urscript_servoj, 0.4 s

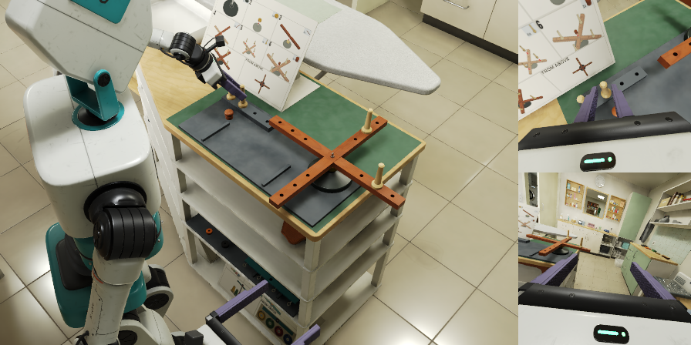R joints -24 6 82 131 111 -83 122, 286 -431 231, 95 30 -7, 31 -94 12, 128. L joints 67 84 -79 119 -124 50 43, 510 381 84, 61 -4 -79, -6 -100 0, 33. Torso joints 374. Base. Camera 42 -877 1143, 27 63 -73, 92 -39 0
servoj([-0.4254, 0.0989, 1.4295, 2.2864, 1.9448, -1.4436, 2.1314]) # right
rq_move(0) # right
servoj([1.1678, 1.4616, -1.3870, 2.0780, -2.1604, 0.8705, 0.7552]) # left
rq_move(189) # left
set_torso([0.374])
set_base([0.000, 0.000, 0.0000])

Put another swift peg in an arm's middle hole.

servoj([1.1407, 1.4108, -1.4000, 2.0186, -2.1990, 0.8410, 0.7676]) # left
